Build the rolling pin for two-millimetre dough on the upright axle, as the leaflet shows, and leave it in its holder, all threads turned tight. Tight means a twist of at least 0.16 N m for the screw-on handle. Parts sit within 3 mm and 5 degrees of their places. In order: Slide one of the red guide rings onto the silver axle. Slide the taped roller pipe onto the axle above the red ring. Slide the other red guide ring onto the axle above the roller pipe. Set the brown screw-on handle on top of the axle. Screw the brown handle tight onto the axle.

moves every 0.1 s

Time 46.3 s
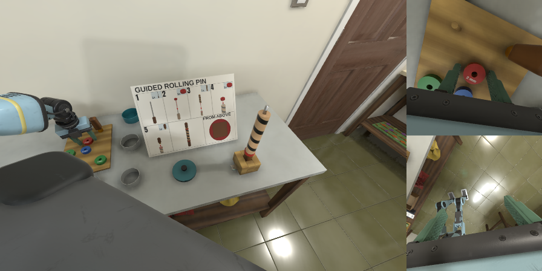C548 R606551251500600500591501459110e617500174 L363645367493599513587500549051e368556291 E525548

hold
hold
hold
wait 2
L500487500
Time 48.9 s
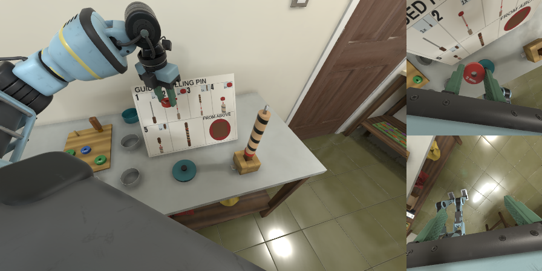C548 R606551251500600500591500459110e616500174 L473580356507599512586500449038e402550322 E525548

L561473495500518500500e552479519
L562475493500517499500e552474514
L562477491501517499500e554478510
L563481488501517499500e556480506
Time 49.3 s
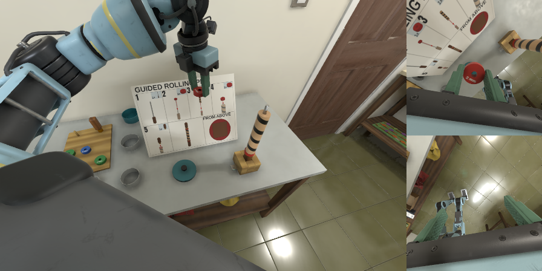C548 R606551251500600500591500459110e616500174 L501568353510599509570500428038e426541329 E525548

L563483486500516499500e553475500
L563485483500516500500
L561488480501516500500
L557495479500515499500
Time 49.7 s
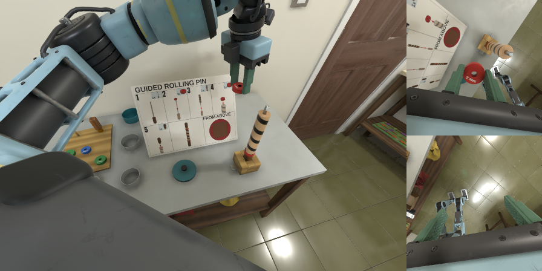C548 R606551251500600500591500459110e616500174 L528562346511599507550500413038e451533328 E525548

L549500480500513499500
L534505485500509499500
L520508491501505499500
L508506496
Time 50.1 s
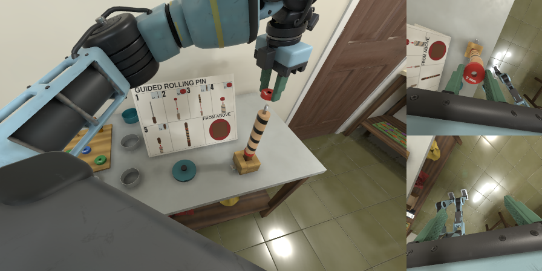C548 R606551251500600500591500459110e616500174 L544564339513599505537500407038e465533324 E525548

L502502499
hold
hold
hold
L500502499
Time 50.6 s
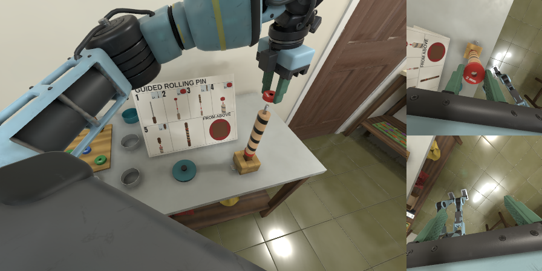C548 R606551251500600500591501459110e617500174 L545564339513599505536500407038e465533324 E525548

L499504499
L499505499500500501500
L499505498
L500505498
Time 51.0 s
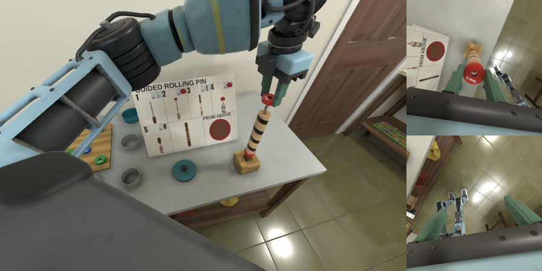C548 R606551251500600500591501459110e617500174 L545566338513599505536500407038e465534324 E525548

L500504499
L499504499
L499504499
L500504499
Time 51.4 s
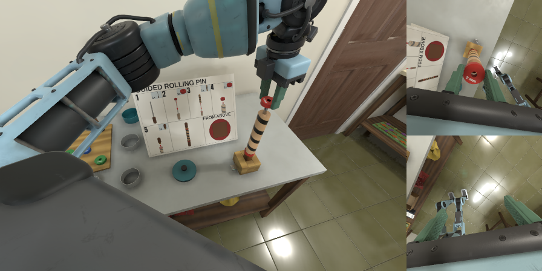C548 R606551251500600500591501459110e617500174 L544568338513599505536500407038e464535325 E525548

L501504500
L500505500
L500505500499500500500
L501505500499500502500
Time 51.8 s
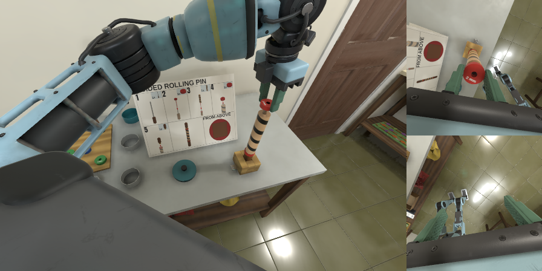C548 R606551251500600500591501459110e617500174 L544570338512599505537500407038e464536325 E525548

L501505500499500503500
L502505500499500504500
L502505501499500504500
L501504501499500502500
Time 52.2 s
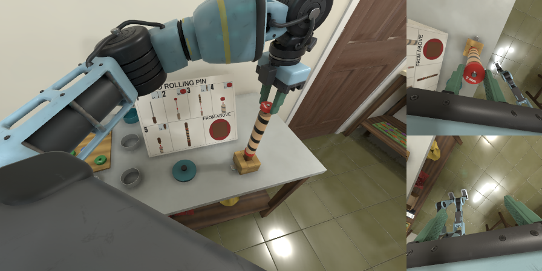C548 R606551251500600500591501459110e616500174 L545572338507600503536500407038e468537324 E525548

L500503500
L500503500
L500503500
L499504499501500498500
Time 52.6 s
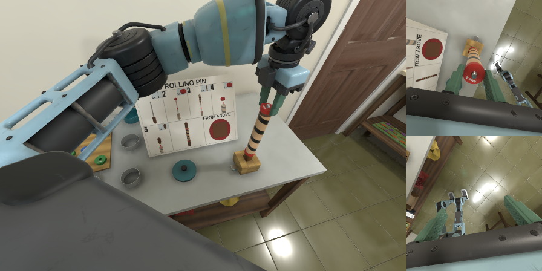C548 R606551251500600500591501459110e616500174 L545574338507600503536500407038e468537324 E525548

L498504499501500497500
L498504500501500496500
L498504500501500497500
L499504499501500498500
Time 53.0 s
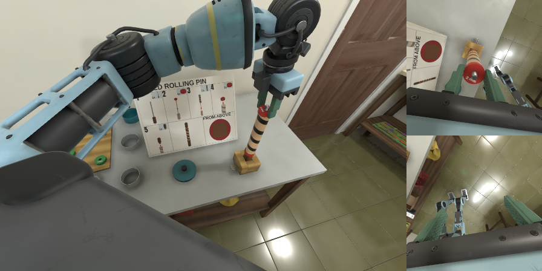C548 R606551251500600500591501459110e617500174 L544576337512599505536500407038e464539325 E525548

L500503500
L500502500
hold
hold
L500501501500500501513
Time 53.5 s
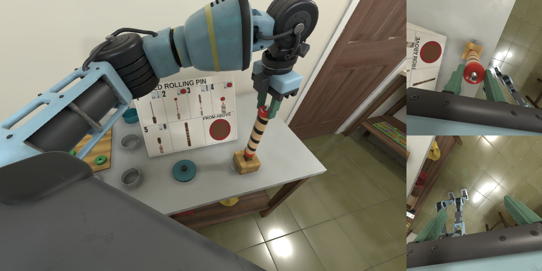C548 R606551251500600500591501459110e617500174 L544576337513599505537500407038e463540326 E525548

hold
L500501500
hold
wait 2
L499487499
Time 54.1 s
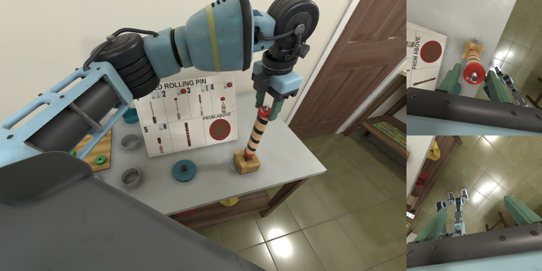C548 R606551251500600500591501459110e617500174 L544576338512599505537500407051e463540326 E525548

L496474500
L489468503500496500500
L478469508500491500500
L463478517499482501500
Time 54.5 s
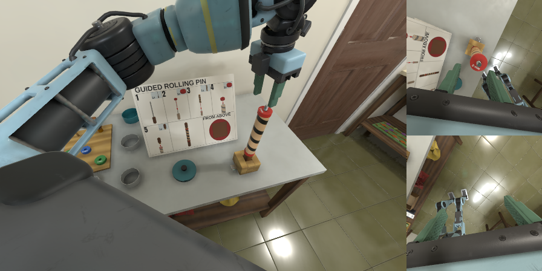C548 R606551251500600501591501459110e616500174 L541566338512599506541500409051e460533326 E525548

L450490525499474501500
L442498527499470501500e452495507
L440500526499468501500e450490503
L441501525499467501500e452493500
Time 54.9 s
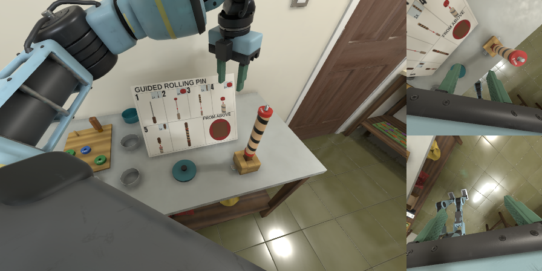C548 R606551250500600500591501459110e617500174 L518561348508599508573500431051e440530328 E525548

L441501524499467501500
L441503524499467502500
L441503525499466501500
L441504524498465501500
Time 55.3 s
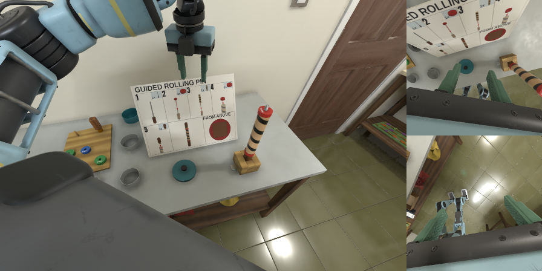C548 R606551251500600501591501459110e616500174 L489562360502600509598500482051e421531326 E525548

L441504523498466501500
L441505523499466500500
L441507523499467500500e469505490
L441509522499467500500e472504490
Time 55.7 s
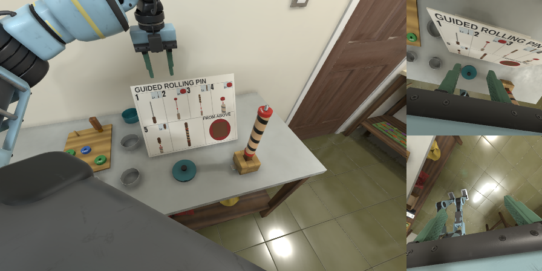C548 R606551251500600501591501459110e617500174 L463565371498600506594500534051e406534322 E525548

L441510521499467500500e474505489
L442512519499469500500e476507489
L441514518499470499500e478508489
L441517516499470499500e479508489
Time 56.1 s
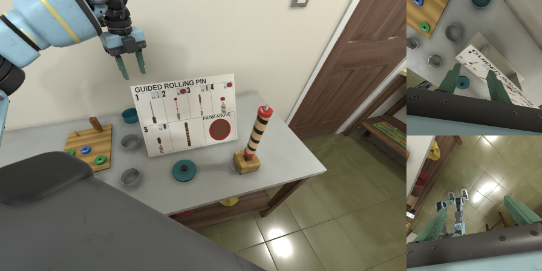C548 R606551251500600500591501459110e616500174 L437570379497600503567500574051e395537318 E525548

L442519514499471500500
L443522512500472500500
L443524510500473499500
L443527507500474499500
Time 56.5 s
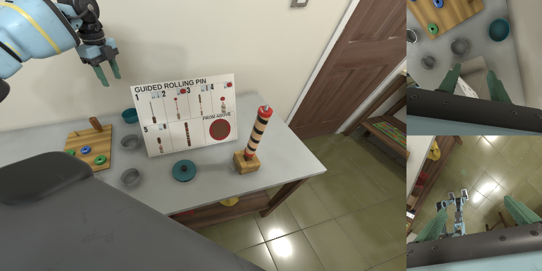C548 R606551250500600501591501459110e616500174 L411580384498600500530500595051e388541313 E525548

L444529506500475499500
L446531504500476500500
L449534502501477500500
L451539500501479500500
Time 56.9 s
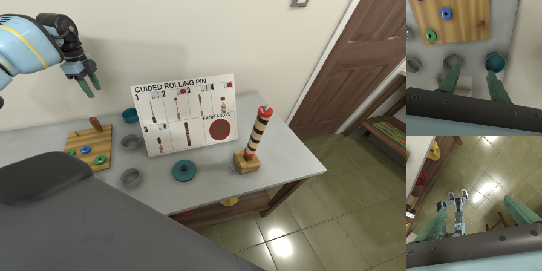C548 R606551250500600501591501459110e616500174 L387593386499600499493501600051e383546310 E525548

L455542499500481500500
L464543499500485500500
L475541499501490500500
L487532499501495500500
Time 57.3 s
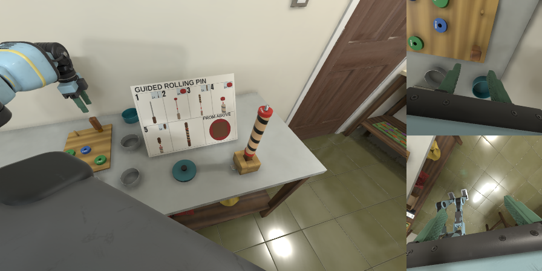C548 R606550250500600501591501459110e617500174 L372612385500600499470501595051e383552310 E525548

L494521500500498500500
L498510500500499500500
hold
L500500500
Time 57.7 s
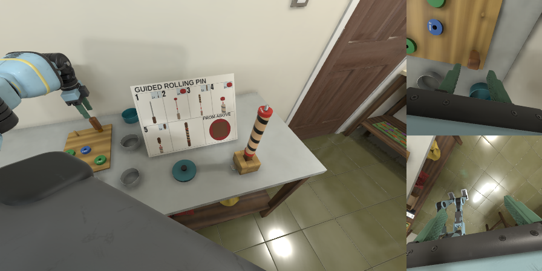C548 R606551250500600500591501459110e616500174 L370618385501600499468501595051e384554310 E525548

hold
L501502500
L500510499
L499519498501499501500
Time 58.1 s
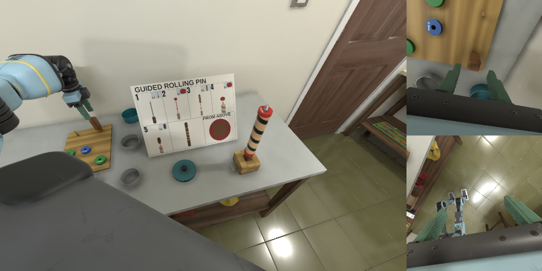C548 R606551251500600500591501459110e616500174 L370621385500600500468500595051e384555310 E525548

L499525499
L499528499
L500527500
L500523500
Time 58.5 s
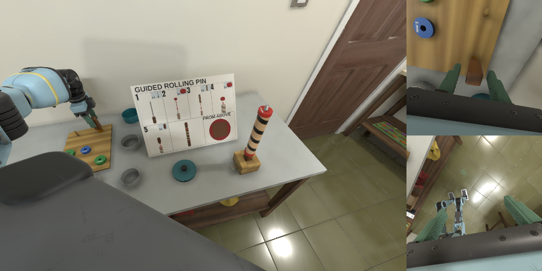C548 R606551250500600500591501459110e616500174 L370632385500600500467500594051e386560311 E525548

L500516500
L499509500
L500504501
hold
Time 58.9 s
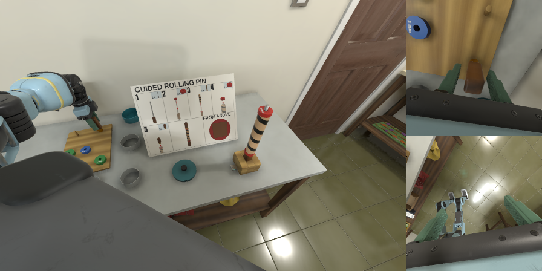C548 R606551250500600500591501459110e616500174 L370636385500600500467500594051e388562312 E525548

hold
L500500499500500500465
hold
L500500500
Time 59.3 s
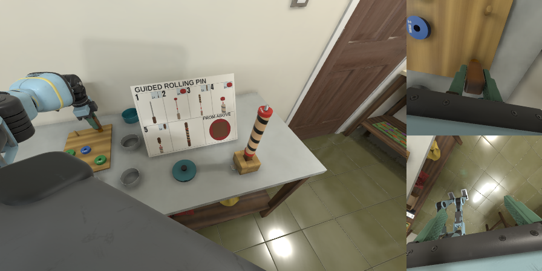C548 R606551250500600500591501459110e616500174 L370636385500600500467499594027e387562312 E525548

hold
hold
hold
L500487500
L501473501e492484496
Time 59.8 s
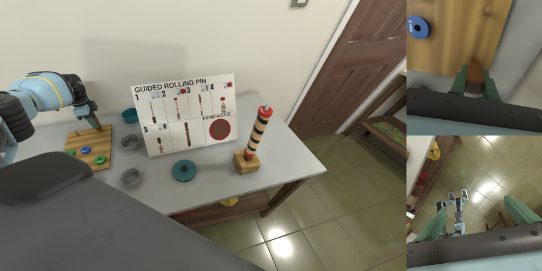C548 R606551250500600500591501459110e617500174 L370634385500600500467500594026e387561311 E525548

L506464502500498500500e492480496
L514459505500495500500
L525455509500491500500
L534452512500488500500
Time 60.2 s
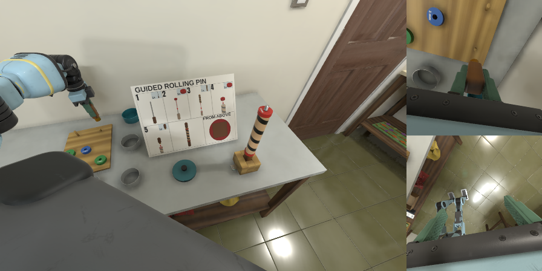C548 R606551251500600500591500459110e617500174 L376617387500600501460499592026e385553311 E525548

L540452512499486500500
L543452511499485500500
L545454510500485500500
L546456509500485500500
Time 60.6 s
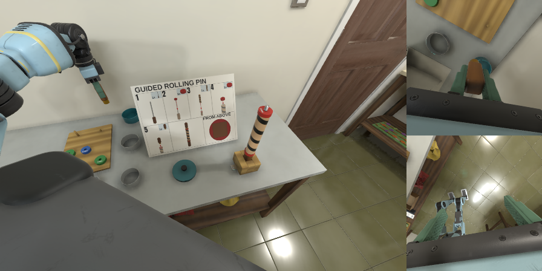C548 R606551251500600500591500459110e616500174 L394596392500600500441500580026e390546315 E525548

L548457507500484500500
L550458505500483500500
L551460503500483500500
L553463500500482500500
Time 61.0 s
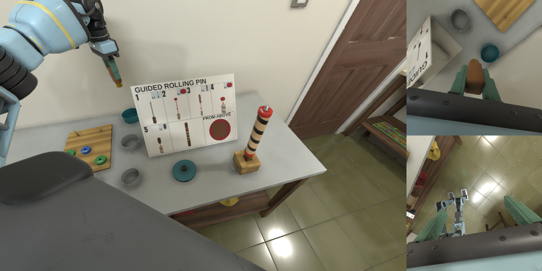C548 R606551251500600500591500459110e616500174 L416577394500600500422500563026e401539321 E525548

L554466497500481500500e525482508
L555469495500481500500e527482506
L557472492500480499500
L559475488500479500500
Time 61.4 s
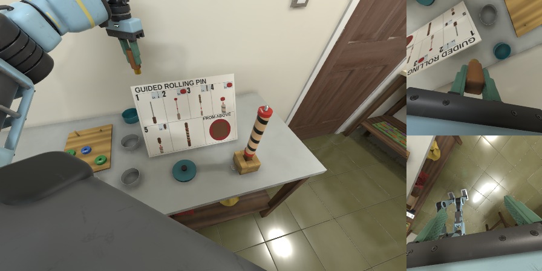C548 R606551251500600500591500459110e617500174 L437565393500600500409500541026e412532324 E525548

L559478485500479500500
L558481482500479500500
L557485480500478499500e524485501
L556488478500478499500e523484499
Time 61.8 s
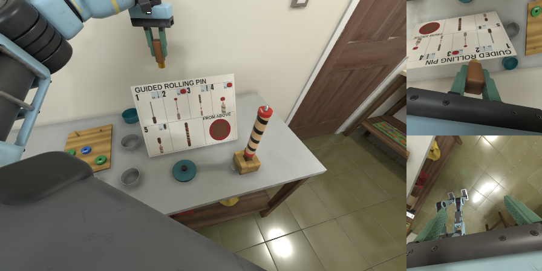C548 R606551251500600500591500459110e616500174 L463556386500600500401500511026e424526326 E525548

L555491476500478500500
L554493474500478500500e526488499
L553494472500477500500e526486497
L553495470500477499500e527488497
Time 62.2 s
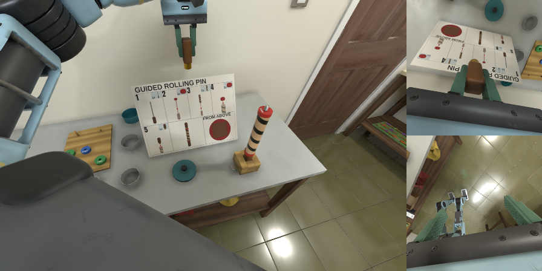C548 R606551251500600500591500459110e616500174 L490551373500600501404500473026e435520325 E525548

L553497469500477499500
L553497468500477500500
L554498466499476500500
L554498465500475499500
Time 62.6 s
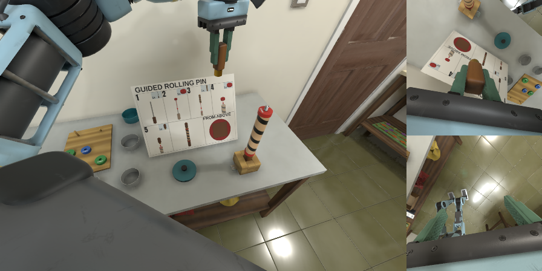C548 R606551251500600500591500459110e617500174 L514550359500600500419500441026e449517323 E525548

L553500464500475499500
L551502463500476500500
L546505465500479500500
L539509469500482500500
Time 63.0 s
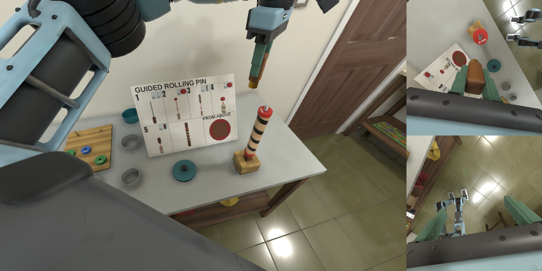C548 R606551251500600500591500459110e616500174 L536551344500600500445500417026e466516318 E525548

L527512479500487500500
L515511489500492499500
L505506496
L501502499
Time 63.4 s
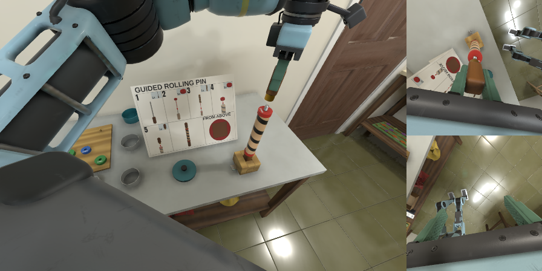C548 R606551251500600500591500459110e616500174 L544556337501600500457501410026e471517316 E525548

hold
hold
hold
L500502499
L500504499
